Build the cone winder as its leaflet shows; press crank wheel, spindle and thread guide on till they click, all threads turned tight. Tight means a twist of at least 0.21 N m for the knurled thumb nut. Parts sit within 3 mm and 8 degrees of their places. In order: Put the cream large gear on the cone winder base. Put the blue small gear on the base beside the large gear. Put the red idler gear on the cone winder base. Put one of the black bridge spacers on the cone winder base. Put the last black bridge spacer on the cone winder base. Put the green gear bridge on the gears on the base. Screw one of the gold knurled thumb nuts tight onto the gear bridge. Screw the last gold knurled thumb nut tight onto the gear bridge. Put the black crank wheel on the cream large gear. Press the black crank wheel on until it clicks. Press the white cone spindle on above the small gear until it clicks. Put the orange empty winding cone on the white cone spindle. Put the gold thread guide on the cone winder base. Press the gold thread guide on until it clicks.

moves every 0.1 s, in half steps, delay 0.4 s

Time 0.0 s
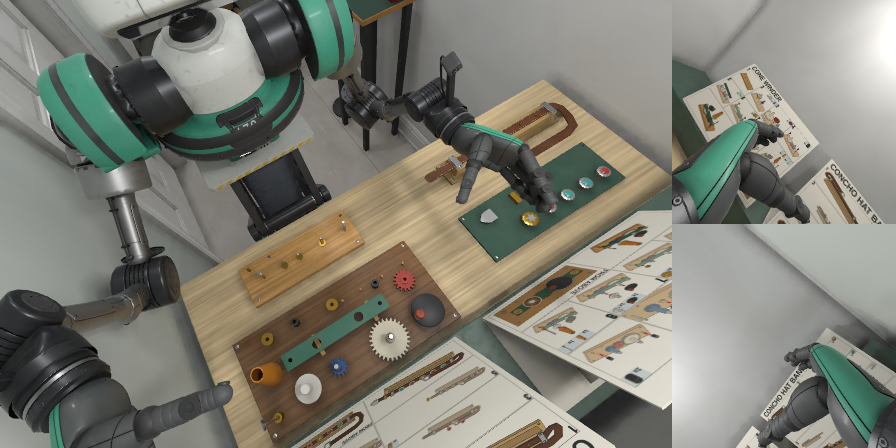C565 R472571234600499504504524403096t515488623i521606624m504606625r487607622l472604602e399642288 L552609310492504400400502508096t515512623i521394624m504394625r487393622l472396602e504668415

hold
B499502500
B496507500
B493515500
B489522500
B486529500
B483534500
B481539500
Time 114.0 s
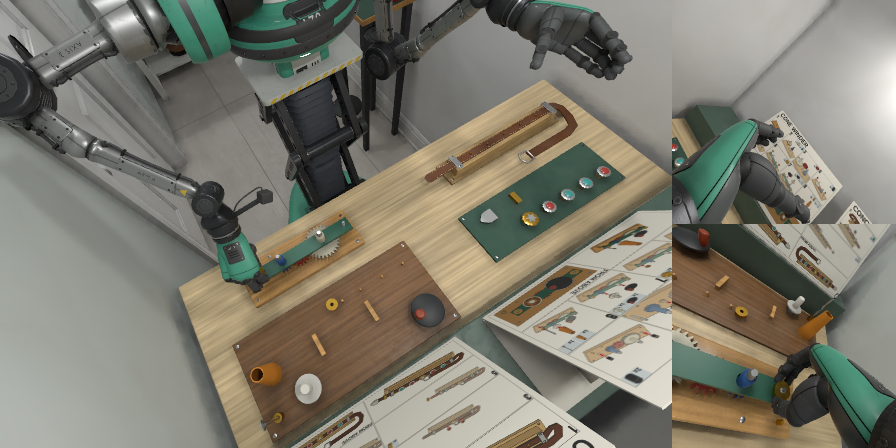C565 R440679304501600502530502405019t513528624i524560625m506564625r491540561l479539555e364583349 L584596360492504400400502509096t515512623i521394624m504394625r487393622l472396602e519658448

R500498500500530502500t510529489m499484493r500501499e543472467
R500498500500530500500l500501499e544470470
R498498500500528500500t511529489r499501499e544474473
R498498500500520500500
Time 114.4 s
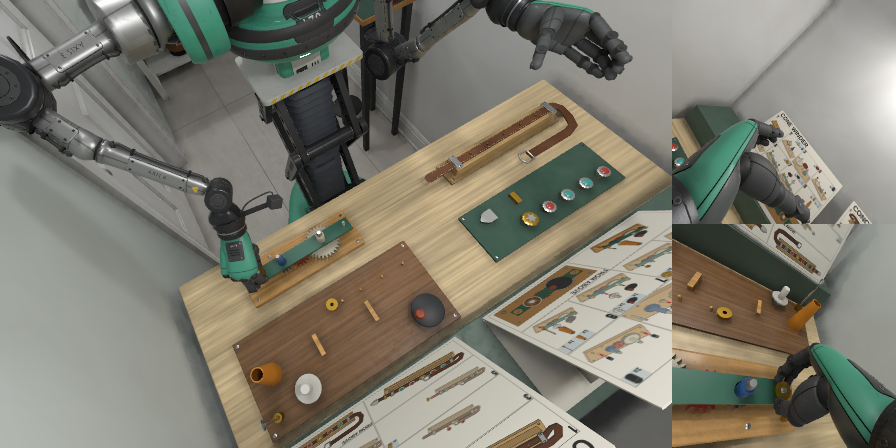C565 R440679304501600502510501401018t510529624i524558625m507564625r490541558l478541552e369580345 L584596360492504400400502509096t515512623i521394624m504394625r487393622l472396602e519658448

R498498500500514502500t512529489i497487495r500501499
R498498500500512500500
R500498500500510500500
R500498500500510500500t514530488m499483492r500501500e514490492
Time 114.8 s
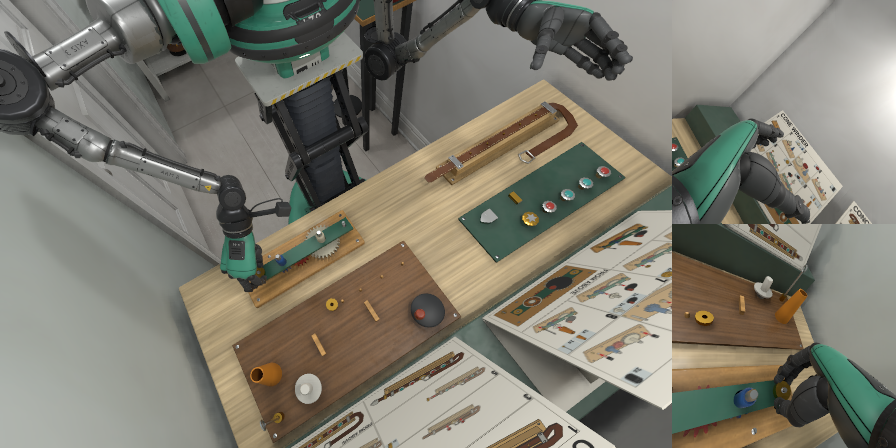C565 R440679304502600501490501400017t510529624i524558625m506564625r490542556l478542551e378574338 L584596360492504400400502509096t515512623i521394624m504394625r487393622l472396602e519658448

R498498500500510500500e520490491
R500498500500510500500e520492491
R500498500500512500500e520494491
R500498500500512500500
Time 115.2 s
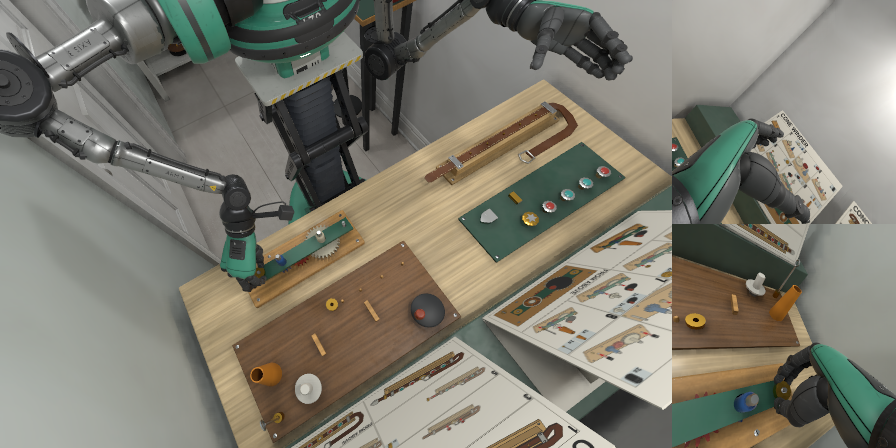C565 R440679303502600501483501401017t510529624i524558625m506564625r490542556l478542551e381574337 L584596360492504400400502509096t515512623i521394624m504394625r487393622l472396602e519658448

R500498500500510500500t515530488
R500498500500510500500
R500498500502510500500
R500498500502508500500
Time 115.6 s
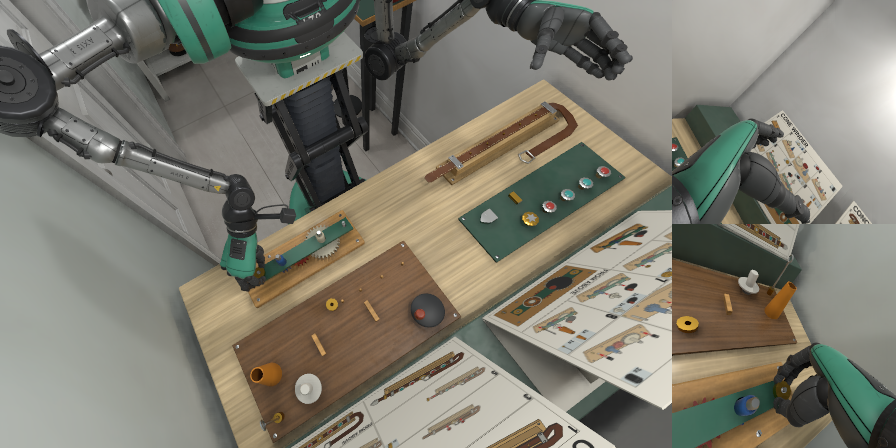C565 R440680303502600501476501403017t511529624i524558625m506564625r490543556l478542551e384572335 L584596360492504400400502509096t515512623i521394624m504394625r487393622l472396602e519658448

hold
hold
Rt516530488i497486494
hold
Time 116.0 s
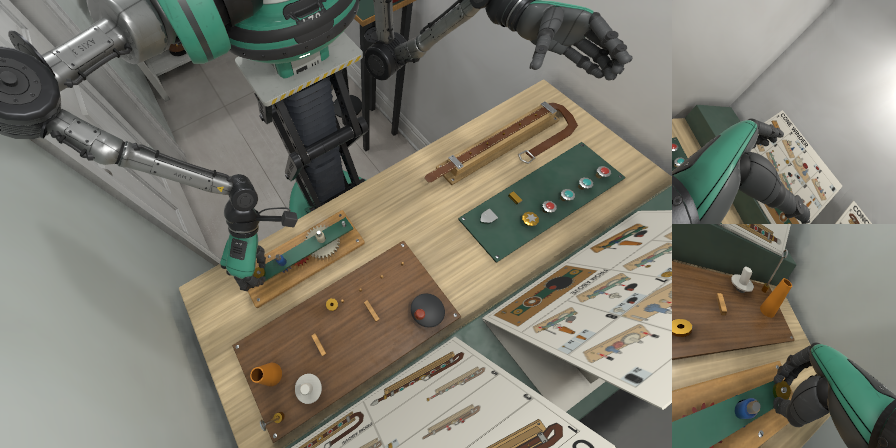C565 R440680303502600501470502405018t511529624i524559625m506564625r490543556l478542551e386572334 L584596360492504400400502509096t515512623i521394624m504394625r487393622l472396602e519658448

hold
R500496500t516530487i496486494
Rt507529488i496485494m499480491
R497498506t491515494i497489496m499484494
Ri498488496
R499496506500500500500t491511496i498487495m500486494
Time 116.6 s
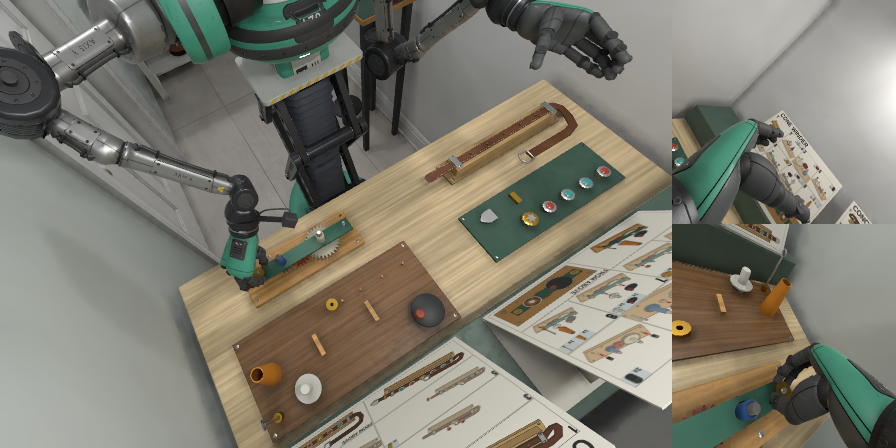C565 R440679303502600501470502405010t525535623i524556624m506564625r490543556l478542551e386572334 L584596360492504400400502509096t515512623i521394624m504394625r487393622l472396602e519658448

R499498506t491512495i498486495m500485493
Rm500485493
Rt491514493i496485494m499484492
Rt494514494
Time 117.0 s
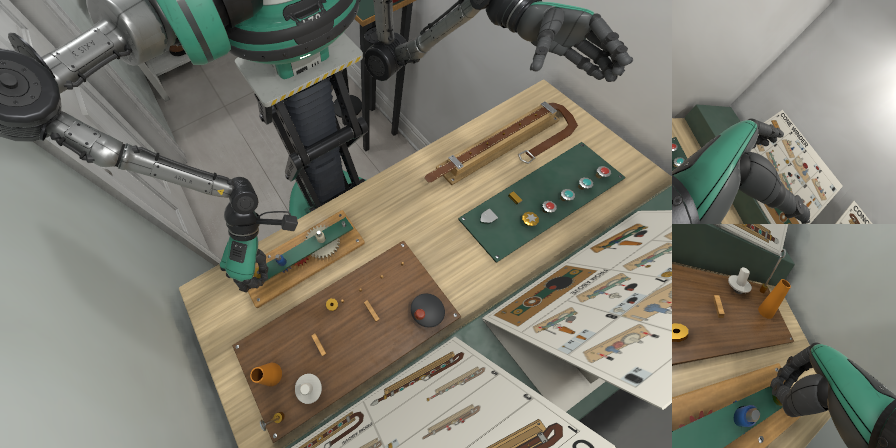C565 R440679302502600501469502405000t528548618i523555624m505559625r490543556l478542551e386572334 L584596360492504400400502509096t515512623i521394624m504394625r487393622l472396602e519658448

Rt494508497i497491496m500489495r500500501l501499501
Rt491491503i500505499m501502498r500499502l501498504
Rt489475505i501516501m501513500r500498505l500499505
Rt488471505i501517501m500515500r500498508l500498507
Rt486467505m500513501
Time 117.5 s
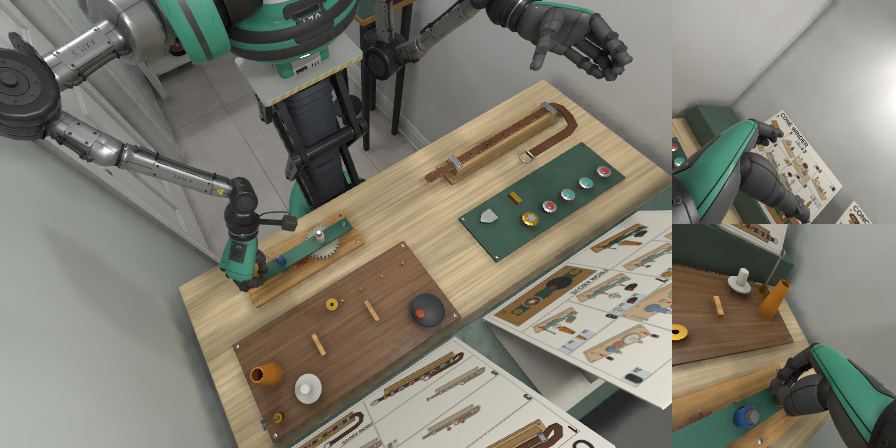C565 R440679302502600501469501405000t528548619i523554625m505558625r490543556l478542551e386572334 L584596360492504400400502509096t515512623i521394624m504394625r487393622l472396602e519658448

Rt485469504m500505501r500499504
Rt491486500
R498500500t500502500m500499500
Rt503508500
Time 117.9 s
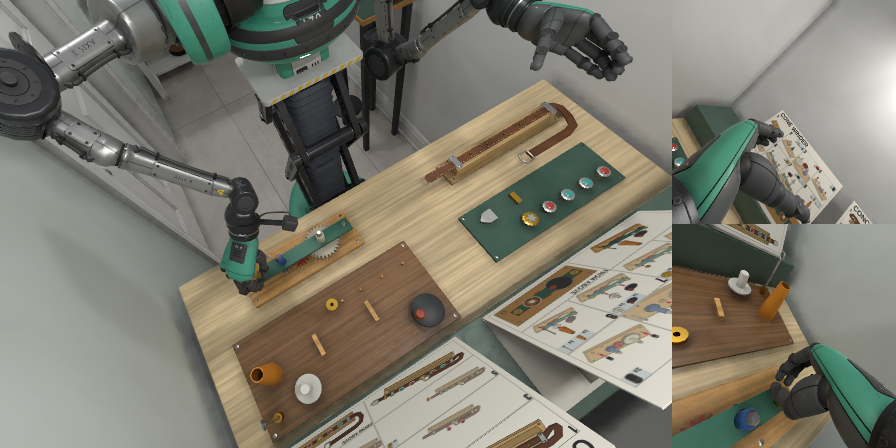C565 R441679301502600500469501405012t525541620i523568626m506568625r490541562l478540556e386571334 L584596360492504400400502509096t515512623i521394624m504394625r487393622l472396602e519658448

Rt504508501
hold
Rt501502500
hold
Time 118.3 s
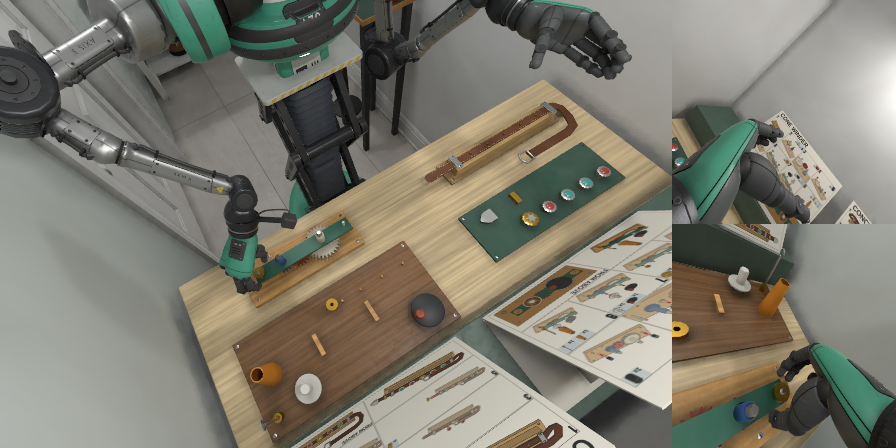C565 R439679303502600501469502405045t511513624i524573626m506573626r490540565l478539559e386572334 L584596361491504400400502509096t515512623i521394624m504394625r487393622l472396602e519658448

R500500502500498500500
R499500506500494502500
R499500506500486502500
R500500502500480500500
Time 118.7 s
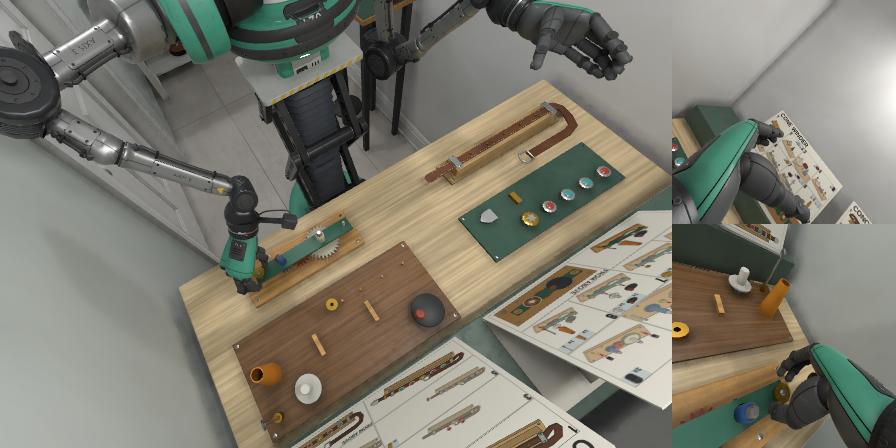C565 R440679303502600501469502405037t515521625i524573626m506573625r490540566l479539559e386572334 L584596360491504400400502509096t515512623i521394624m504394625r487393622l472396602e519658448

R500500502500474500500
R500500502500470500500
R500500500498468500500
R500500500498466500500
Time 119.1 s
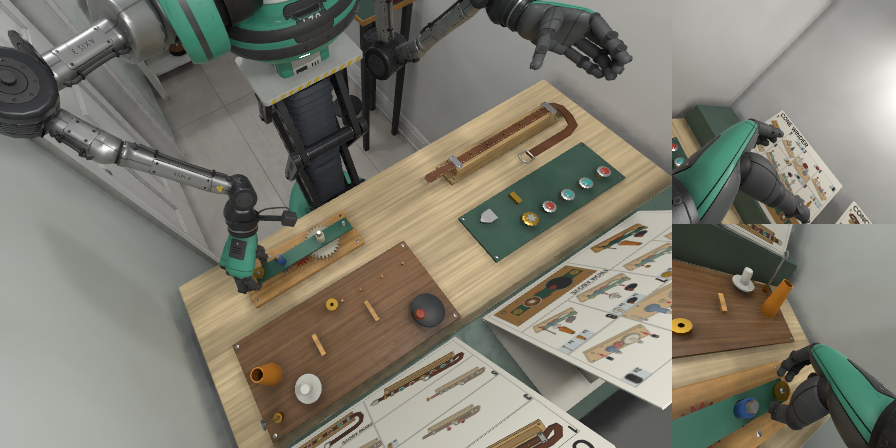C565 R440679303501600501474501403037t515521624i524573626m506573625r490540566l479539559e385572335 L584596360491504400400502509096t515512623i521394624m504394625r487393622l472396602e519658448

R500500502500466500500
R500500502500468500500
R498500500500468500500e488492512
R498500500500468500500
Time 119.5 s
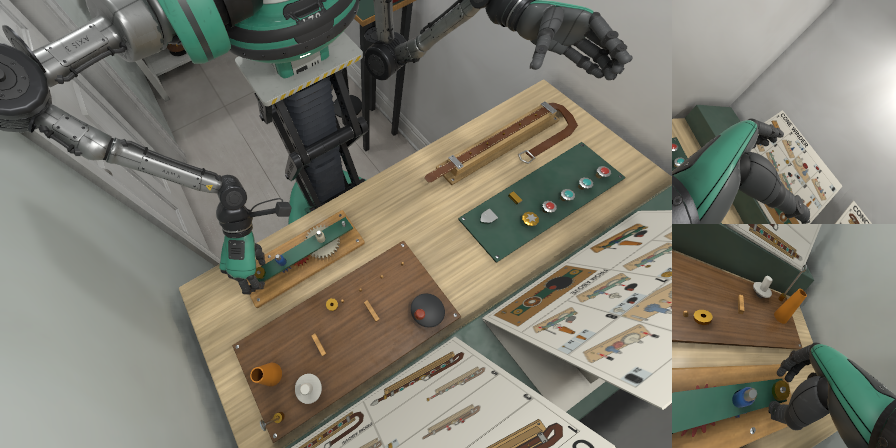C565 R440679303501600501495501400037t515521624i524573626m506573625r490540566l479539559e380572337 L584596360491504400400502509096t515512623i521394624m504394625r487393622l472396602e519658448

R498498500500472500500
R500500500500476500500
R500500500500480500500
R500500500500486500500
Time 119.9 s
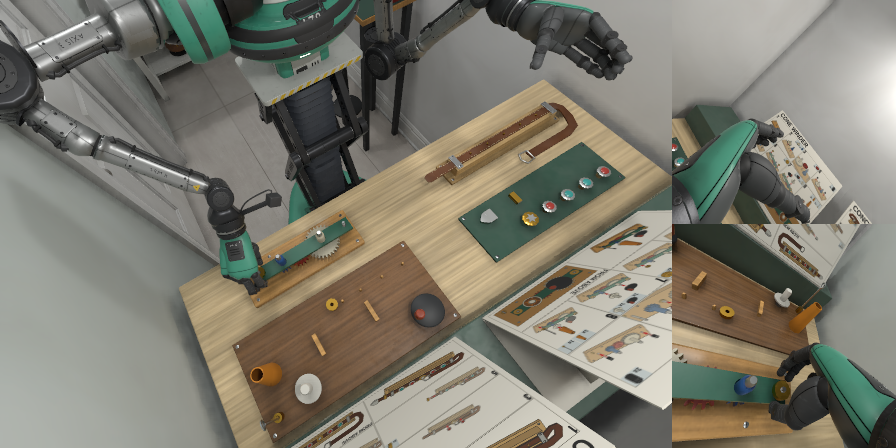C565 R440680304500600500520500402037t515521624i524573626m506573625r490540566l479539559e376571341 L584596360491504400400502509096t515512623i521394624m504394625r487393622l472396602e519658448

R500498500
hold
hold
hold
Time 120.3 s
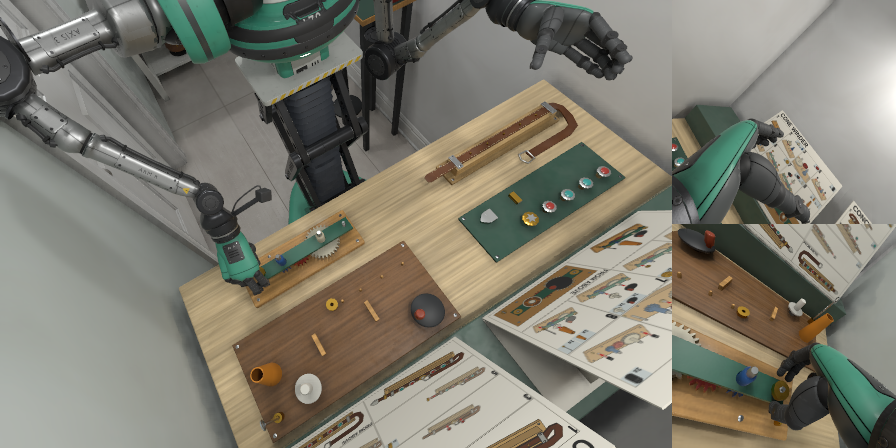C565 R440680304500600500538500407037t515521624i524573626m506573625r490540566l479539559e374569342 L584596360491504400400502509096t515512623i521394624m504394625r487393622l472396602e519658448

hold
hold
R500500500
R500502500
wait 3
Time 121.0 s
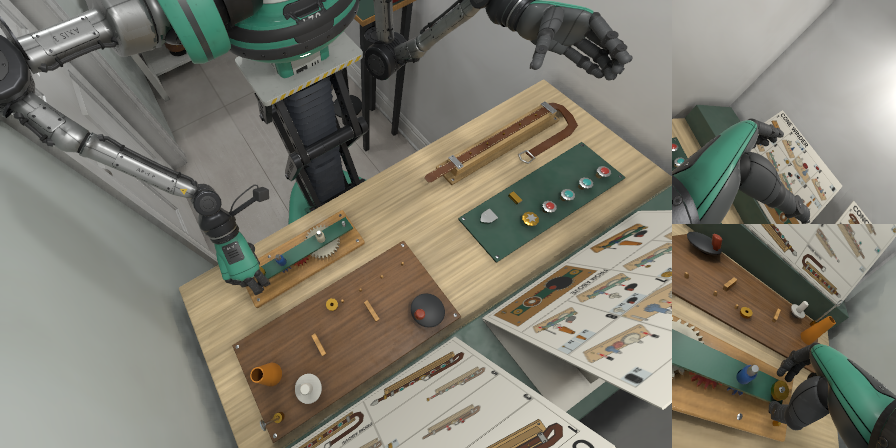C565 R440679304500600500540500408037t515521624i524573626m506573625r490540566l479539559e374569343 L584596360492504400400502509096t515512623i521394624m504394625r487393622l472396602e519658448

R500498500
Rt500502500i500495499m500497500
Rt500504500i500493499m500495500
Rt500504500m500495500
Rt500504500i500496500m500495500
Rt500504500i500496500m500495500
Rt500499500i500496500m500495500
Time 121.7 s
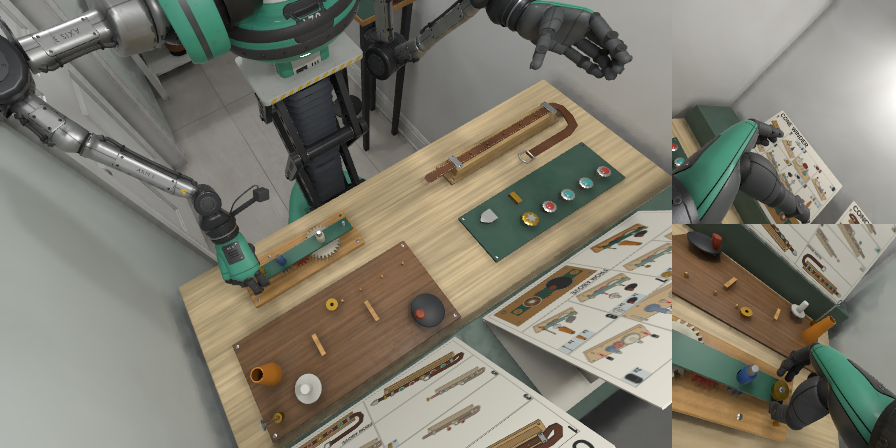C565 R440680304500600500540500408035t515521624i524572626m506572625r490540566l479539559e374569342 L584596360491504400400502509096t515512623i521394624m504394625r487393622l472396602e519658448

Ri500496500m500495500
Ri500496500m500499500
Rt501512498i499496499m500495498l500500499
Rt502524493i498491496m500490495r500500498l501501498
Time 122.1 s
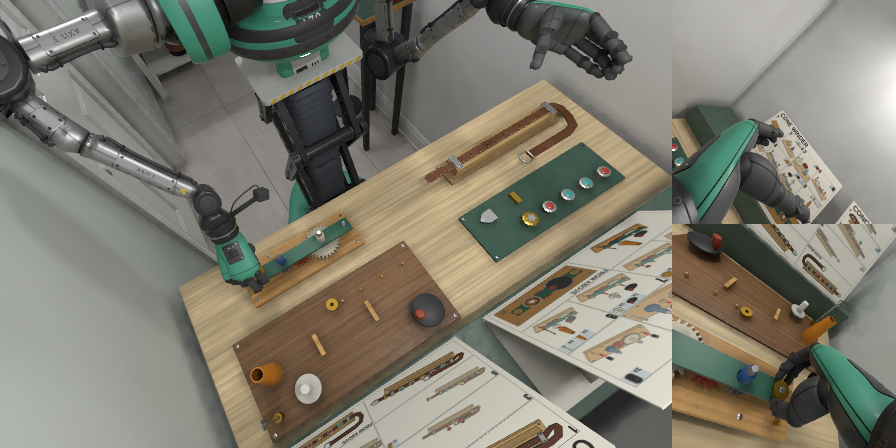C565 R440680304500600500540500408024t515526624i524565625m506565625r490540566l479539559e374569342 L584596360491504400400502509096t515512623i521394624m504394625r487393622l472396602e519658448

R500500502500502500500t503532488i498487494m499486493r500500497l501501497
R500500500500512500500t502530489
R500498500500522500500i498486495m499485493r500500497l500500498
R500498500500526500500r500500497l500500498e507508493
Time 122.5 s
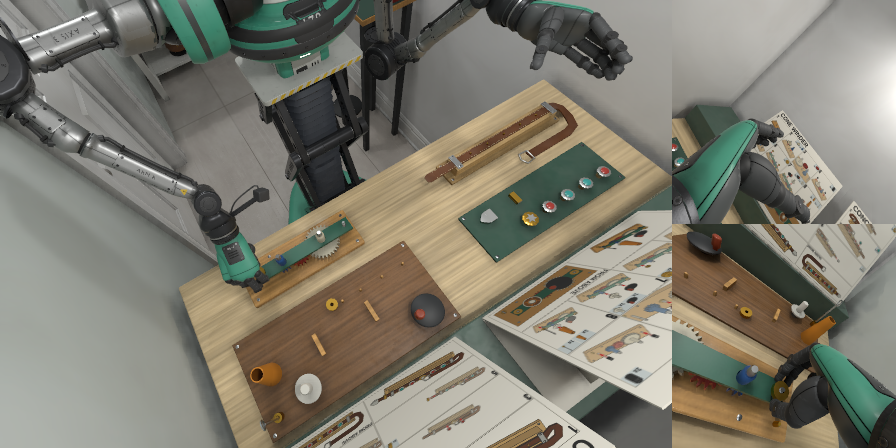C565 R440680303500600500540500408022t515525624i524561625m506562625r490540566l478539559e374569342 L584596360492504400400502509096t515512623i521394624m504394625r487393622l472396602e519658448

R500498500498528500500l500500498
R500498500498528500500r500500497l500501498
R498498500500528500500
R498500500500528500500t506529489i498489496r500501498l500501498e521498484
